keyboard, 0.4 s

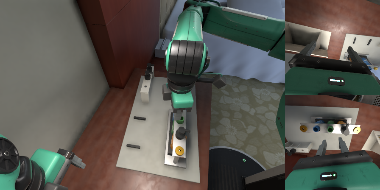R 81 403 256, 1 100 0, 2 0 -100, 42. L -191 352 24, 0 100 0, 26 0 97, 110. Camera 1414, -6 78 63, 100 7 0

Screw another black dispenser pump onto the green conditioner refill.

R> a18 f9 w77 q33
